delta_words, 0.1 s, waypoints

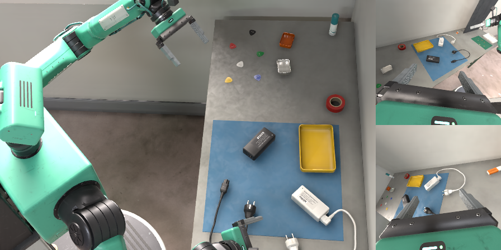R 71 1416 517, 69 58 43, 28 33 -90, 106. L -114 1322 1092, 58 54 -61, -72 -1 -70, 110. Camera 1627, -8 85 53, 100 9 0

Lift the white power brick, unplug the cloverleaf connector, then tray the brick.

R right 11 down 4 away 8 tipright 1 close 1 L right 0 tipaway 0
